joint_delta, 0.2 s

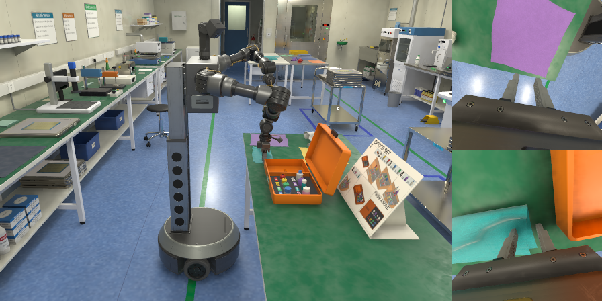R joints 85 23 -124 115 -58 -19 -2, 397 -187 14, 0 0 -100, -2 -100 0, 39. L joints 108 40 -117 119 -70 5 -103, 459 279 192, 0 0 -100, -100 1 0, 32. Torso joints 785. Base. Camera 159 -2020 784, 1 93 -36, 100 0 1

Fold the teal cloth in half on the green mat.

R498500499497502499497497 L500500500499500501499500 B500500500
